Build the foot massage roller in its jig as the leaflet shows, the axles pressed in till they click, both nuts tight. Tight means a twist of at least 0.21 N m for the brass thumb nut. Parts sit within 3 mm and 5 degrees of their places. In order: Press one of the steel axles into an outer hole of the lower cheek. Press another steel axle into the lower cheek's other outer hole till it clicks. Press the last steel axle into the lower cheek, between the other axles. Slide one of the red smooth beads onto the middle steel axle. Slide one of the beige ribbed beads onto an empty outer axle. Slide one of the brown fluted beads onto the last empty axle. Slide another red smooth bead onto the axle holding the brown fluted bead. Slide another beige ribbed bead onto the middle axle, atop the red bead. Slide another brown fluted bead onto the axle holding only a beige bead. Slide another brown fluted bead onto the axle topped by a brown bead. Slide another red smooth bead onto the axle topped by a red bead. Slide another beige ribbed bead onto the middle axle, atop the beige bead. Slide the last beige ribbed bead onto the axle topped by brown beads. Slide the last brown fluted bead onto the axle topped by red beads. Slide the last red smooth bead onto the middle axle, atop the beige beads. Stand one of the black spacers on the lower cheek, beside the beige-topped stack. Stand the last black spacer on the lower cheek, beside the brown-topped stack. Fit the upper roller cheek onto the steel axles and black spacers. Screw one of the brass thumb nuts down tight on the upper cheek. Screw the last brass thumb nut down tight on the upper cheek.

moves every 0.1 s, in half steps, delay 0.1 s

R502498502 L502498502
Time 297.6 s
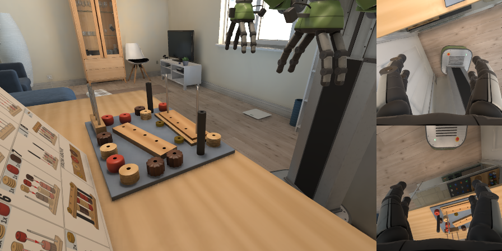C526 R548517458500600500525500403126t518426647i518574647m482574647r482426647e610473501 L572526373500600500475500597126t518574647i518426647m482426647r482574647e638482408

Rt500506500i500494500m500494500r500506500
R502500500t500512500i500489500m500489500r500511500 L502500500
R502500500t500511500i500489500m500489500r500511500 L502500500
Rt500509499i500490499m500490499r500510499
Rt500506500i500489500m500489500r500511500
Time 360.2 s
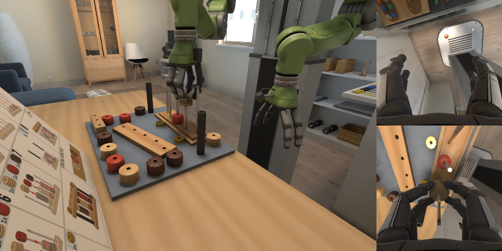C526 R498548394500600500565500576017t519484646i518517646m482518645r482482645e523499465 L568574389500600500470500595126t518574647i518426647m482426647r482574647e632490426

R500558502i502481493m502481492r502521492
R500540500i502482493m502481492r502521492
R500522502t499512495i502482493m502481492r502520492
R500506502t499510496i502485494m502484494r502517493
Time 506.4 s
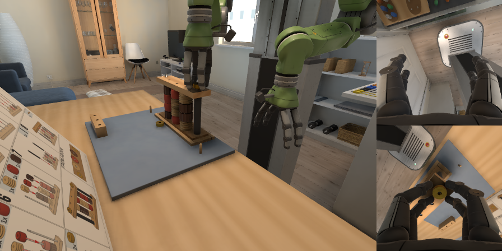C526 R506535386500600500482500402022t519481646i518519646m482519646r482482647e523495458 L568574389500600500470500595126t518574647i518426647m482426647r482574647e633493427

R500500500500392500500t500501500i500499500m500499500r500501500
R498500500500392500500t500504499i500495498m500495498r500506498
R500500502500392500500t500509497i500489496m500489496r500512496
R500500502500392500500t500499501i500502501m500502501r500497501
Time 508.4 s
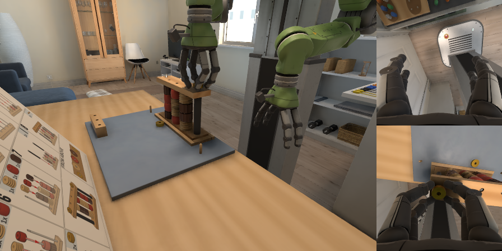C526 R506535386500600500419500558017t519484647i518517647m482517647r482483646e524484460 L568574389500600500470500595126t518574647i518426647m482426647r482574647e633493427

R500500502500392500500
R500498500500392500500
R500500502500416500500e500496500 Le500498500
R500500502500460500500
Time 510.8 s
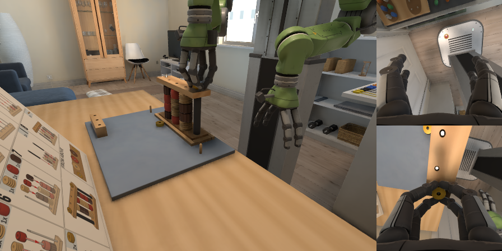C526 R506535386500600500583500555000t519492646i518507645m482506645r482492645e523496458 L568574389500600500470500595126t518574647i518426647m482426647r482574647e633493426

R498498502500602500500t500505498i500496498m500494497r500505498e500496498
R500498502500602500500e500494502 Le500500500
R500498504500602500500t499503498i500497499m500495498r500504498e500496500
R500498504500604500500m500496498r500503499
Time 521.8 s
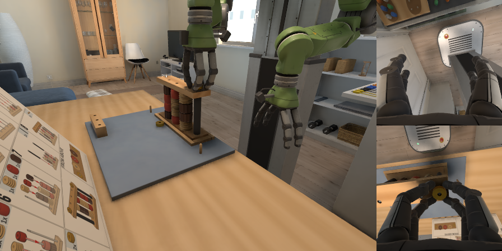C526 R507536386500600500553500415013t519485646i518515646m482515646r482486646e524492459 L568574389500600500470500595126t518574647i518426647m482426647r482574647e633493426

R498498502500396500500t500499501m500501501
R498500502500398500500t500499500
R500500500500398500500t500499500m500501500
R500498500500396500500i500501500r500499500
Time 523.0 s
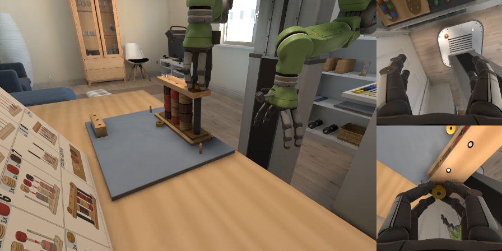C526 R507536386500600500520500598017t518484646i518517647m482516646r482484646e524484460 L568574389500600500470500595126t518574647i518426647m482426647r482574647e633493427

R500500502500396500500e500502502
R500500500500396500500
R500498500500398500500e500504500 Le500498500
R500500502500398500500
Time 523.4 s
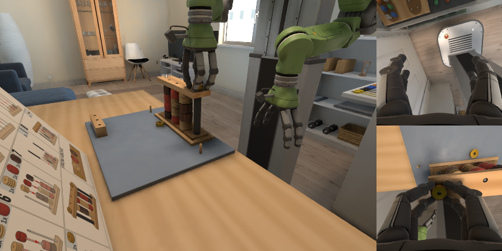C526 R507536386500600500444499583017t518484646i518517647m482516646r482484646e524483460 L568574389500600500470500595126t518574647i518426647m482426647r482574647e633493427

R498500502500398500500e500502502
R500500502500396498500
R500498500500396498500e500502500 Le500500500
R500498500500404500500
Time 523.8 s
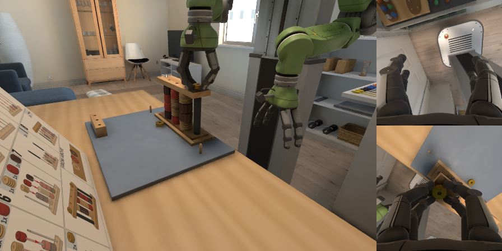C526 R507536386500600500402500519017t518484646i518517647m482516646r482484646e524484460 L568574389500600500470500595126t518574647i518426647m482426647r482574647e633493427

R500500502500442500500
R500500502500480500500
hold
hold
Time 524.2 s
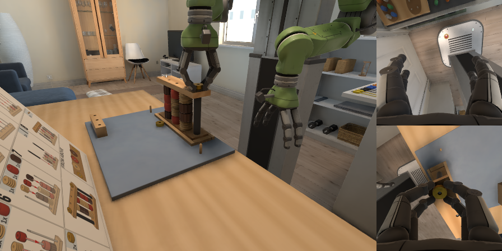C526 R507536386500600500402500483017t518484646i518517647m482516646r482484646e524483460 L568574389500600500470500595126t518574647i518426647m482426647r482574647e633493427

R500500502500506500500t500502500i500497500m500498500r500502500
R500500502500514500500t500504500i500495500m500496500r500505500
R500500500500530500500t500504500i500495500m500496500
R500500500500548500500t500504500i500499500m500495500r500505500
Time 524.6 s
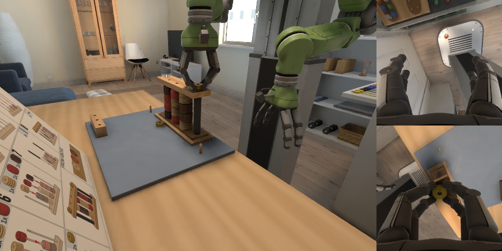C526 R506536386500600500400500495010t518487646i518513647m482513646r482487647e524484460 L568574389500600500470500595126t518574647i518426647m482426647r482574647e633493427

R500500502500572500500t500502499i500495498m500497498r500504498
R498500502500592500500t500507496i500487494m500488494r500512494
R500500502500602500500t500512493i500480490m500481490r500518490
R500498502498602500500t500516492i500479489m500480490r500519490
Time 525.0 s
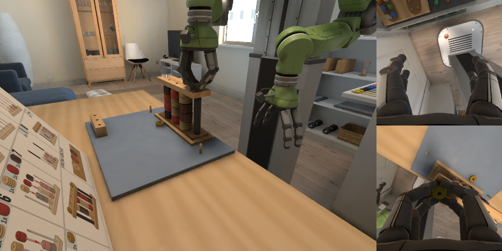C526 R506536386500600500412500548002t519490645i518508645m482507644r482493644e524486460 L568574389500600500470500595126t518574647i518426647m482426647r482574647e633493427

R500496502498602500500t500515493i500478487m500478488r500521488
R500496500500602500500i500478488r500521489
R500496500500602500500i500480489m500481490r500520489
R500496502500602500500t499510495i500481490m500483491r500518490
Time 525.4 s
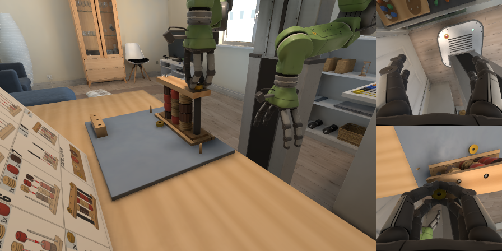C526 R506536386500600500472500596000t520496643i518504643m482504642r482496643e523491459 L568574389500600500470500595126t518574647i518426647m482426647r482574647e633493427

R500496500500602500500t499509496i500484491m500485493r500516492
R500496500500602500500t499508497i500486493m500487494r500514493
R500496502500602500500t499507497i500487494m500489495r500512494
R500498502500602500500t499506498i500489495m500491496r500511495
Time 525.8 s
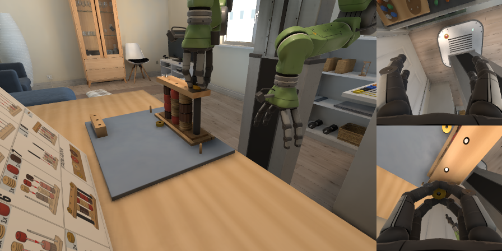C526 R506536386500600500548500588000t520495644i518504644m482504644r482495644e523495458 L568574389500600500470500595126t518574647i518426647m482426647r482574647e633493427

R500498502500604500500t499504498i500492496m500493497r500509496e500502496
R500498502500602500500t499503499i500494497m500495498r500506498
R500498502500602500500t499501500i500496498m500497499r500504499e500496498 Le500500500
R500498502500602500500t499500500i500498499m500499500r500502499
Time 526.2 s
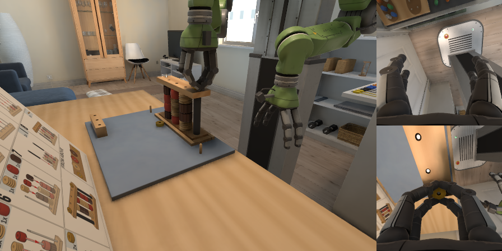C526 R506536386500600499596501528000t520494645i518505645m482505644r482494645e523497458 L568574389500600500470500595126t518574647i518426647m482426647r482574647e633493426

R500500504500602498500i500499500m500500501r500501500e500500498
R500500504500602498500t499499500i500500501m500501500e500496500
R500500504500604500500t499499501i500501500m500501500r500500501e500498498
R500500504500604500500r500499500e500502498
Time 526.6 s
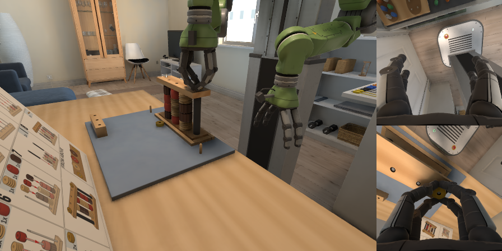C526 R506536386500600500588500452000t519493645i518506646m482506645r482494645e523496458 L568574389500600500470500595126t518574647i518426647m482426647r482574647e632492426

R500500504500602500500t499499501i500501500m500501501e500498498
R500500504500602500500t499498501e500496498
R500500502500602500500m500501501r500498501
R502500502500602498500i500501500e500500500 Le500502500
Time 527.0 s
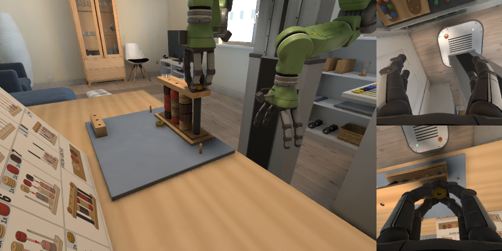C526 R506536386499600500519500402000t519493646i518507646m482507646r482494645e523497457 L568574389500600500470500595126t518574647i518426647m482426647r482574647e632492426

R502500502498602500500m500502501e500496502
R500500504500602500500
R500500502500602500500r500498501
R500500502500602500500e500512498
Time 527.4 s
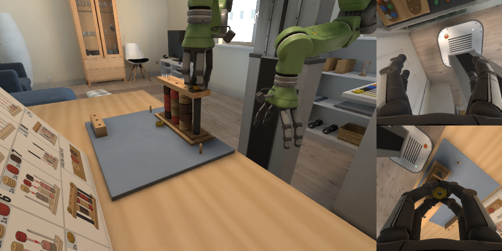C526 R506536386500600500444500417000t519492646i518508646m482508646r482493646e523498457 L568574389500600500470500595126t518574647i518426647m482426647r482574647e633493426

R500500502498602500500
R500500502498596500500
R500500502500558500500
R498500502500520500500
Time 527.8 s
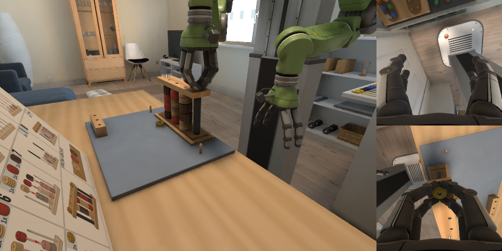C526 R506536386500600500406500465000t518492646i518508646m482508646r482493646e523500456 L568574389500600500470500595126t518574647i518426647m482426647r482574647e633493426

hold
R500500502
R500500502500496500500r500499500
R500500502500478500500t500498500i500503500m500502500r500497500
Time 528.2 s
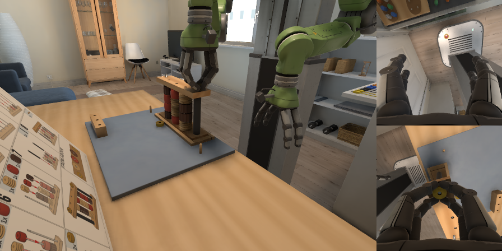C526 R506536386499600500405499468001t518491646i518508646m482508646r482492646e523500456 L568574389500600500470500595126t518574647i518426647m482426647r482574647e633493426

R500500502500454500500t500494500i500506500m500506500r500494500
R498500502500426500500t500492501i500507501m500508501r500492501
R498498502500406500500t500494500i500507501m500509501
R500498500500400498500t500497500m500507501
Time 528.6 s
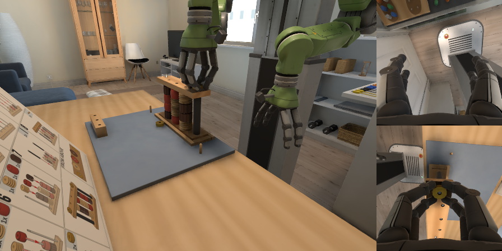C526 R506536386499600500427500431013t519485647i518514646m482513646r482486647e523499457 L568574389500600500470500595126t518574647i518426647m482426647r482574647e633493426

R500500500500398500500i500502500m500502500e502478506 Le500500502
R500500502500396500500r500499500
R500498502500396500500
R500500502500398500500
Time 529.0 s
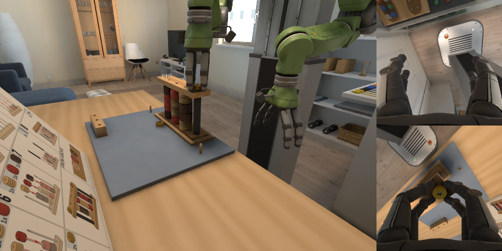C526 R506536386500600500508500400018t519483647i518517647m482517647r482484647e523494458 L568574389500600500470500595126t518574647i518426647m482426647r482574647e633493427

R500500500500398500500
R500500500500398500500
R500498502500398500500
R500498502500396500500
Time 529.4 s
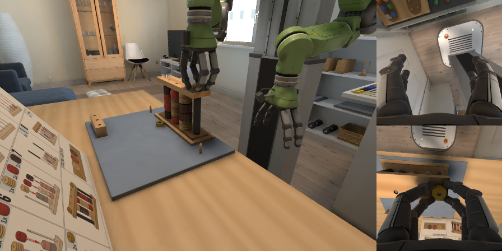C526 R506536386500600500576500435018t519483647i518517647m482517647r482484647e523491459 L568574389500600500470500595126t518574647i518426647m482426647r482574647e633493426

R500500502500396500500e502476504 Le500500500
R500500500500398500500
R500500502500398500500
R500500502500396500500
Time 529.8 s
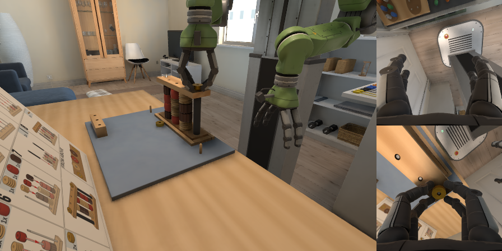C526 R506536386500600500600500498018t519483647i518517647m482517647r482484647e524487459 L568574389500600500470500595126t518574647i518426647m482426647r482574647e633493427

R498500502500398500500
R500500500500398500500
R500500500500398500500e500498500
R500498502500396500500
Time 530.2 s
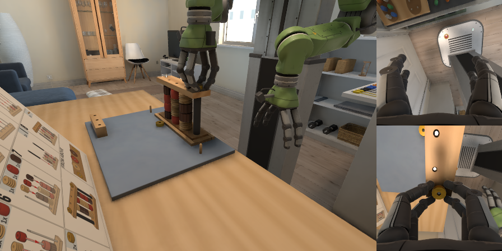C526 R506536386500600500564500576018t519483647i518517647m482517647r482484647e524484460 L568574389500600500470500595126t518574647i518426647m482426647r482574647e633493427

R500498502500396500500e500506502 Le500500500
R500498500498398500500
R500500500500398500500e500502500
R500500502500396500500
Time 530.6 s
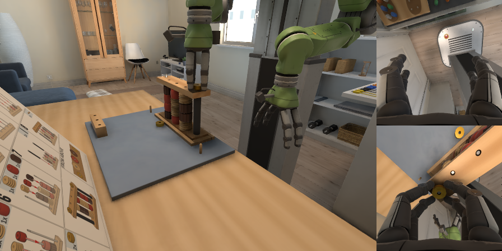C526 R506536386500600500501500600018t519483647i518517647m482517647r482484647e524484460 L568574389500600500470500595126t518574647i518426647m482426647r482574647e633493427

R500500502500396500500e500504500 Le500500500
R500500502500398500500
R500498500500398500500e500500500 Le500498500
R500500502500396500500e500502500
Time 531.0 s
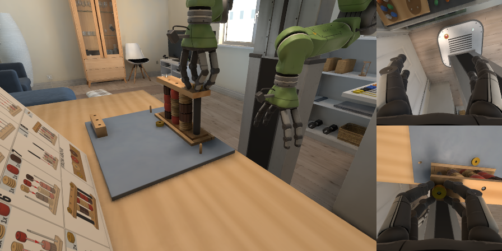C526 R506536386500600500430500571018t519483647i518517647m482517647r482484647e524484460 L568574389500600500470500595126t518574647i518426647m482426647r482574647e633493427

R500500502500396500500
R500500502500398500500e500494502
R500500500500404500500e500504500 Le500498500
R498498500500440500500
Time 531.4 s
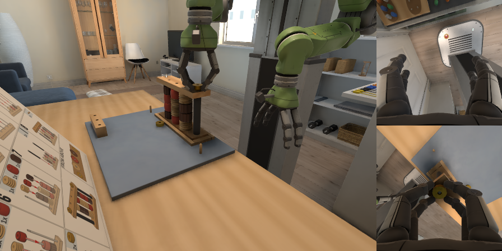C526 R506536386500600500400500500018t519483647i518517647m482517647r482484647e524483460 L568574389500600500470500595126t518574647i518426647m482426647r482574647e633493427

hold
hold
hold
R500500502500506500500t500505500i500495500m500495500r500505500
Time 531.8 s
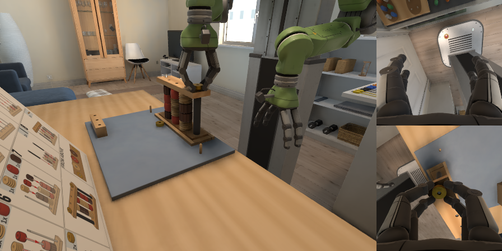C526 R506536386499600500401500483018t519483647i518517647m482517647r482484647e524484460 L568574389500600500470500595126t518574647i518426647m482426647r482574647e633493426

R500500502500514500500
R500500500500530500500t500505500i500495500m500495500r500506500
R500500500500548500500t500502499i500496499m500497499r500504499
R500500502500574500500t500508497i500488495m500489495r500511495
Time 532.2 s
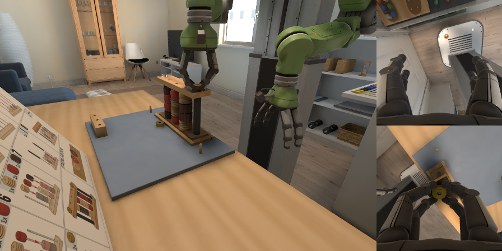C526 R506536386500600500400500506007t519488647i518512647m482512647r482489647e524485460 L568574389500600500470500595126t518574647i518426647m482426647r482574647e633493426

R500500502498598500500t500513493i500481490m500481490r500519490
R500498502498608500500t500515492i500481490m500480490r500518490
R498496502500608500500t500511495i500483492r500517492
R500496500500608500500i500486493m500486494r500514493
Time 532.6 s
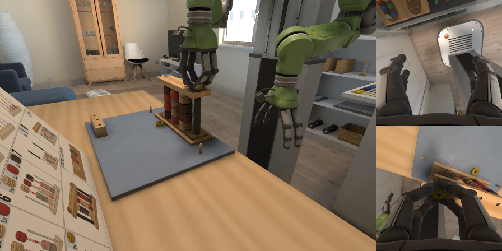C526 R506536386500600500426500567000t519494643i518505644m482504643r482495644e524488460 L568574389500600500470500595126t518574647i518426647m482426647r482574647e633493426

R500494500500608500500t499508496m500488494
R500496502500608500500t499507497i500488494m500489495r500513494
R500496500500610500500t499506498i500490495m500491496r500511495
R500496500500610500500t499504498i500492496m500492497r500509496
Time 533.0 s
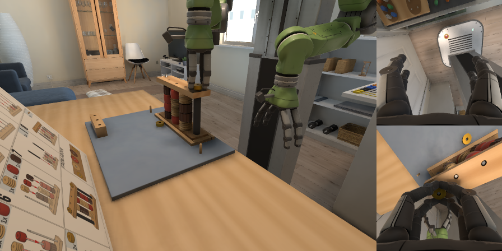C526 R506536386500600500500500600000t519495644i518505644m482505644r482495644e523492459 L568574389500600500470500595126t518574647i518426647m482426647r482574647e633493426

R500496502500608500500t499504499i500493497m500493498r500508497
R498496502500608502500t499502499i500495498m500495498r500506498
R498498502500608502500t499502500i500496499m500497499r500504499e500506498
R498498502500608500500t499500500i500498499m500498499r500503499e500498500
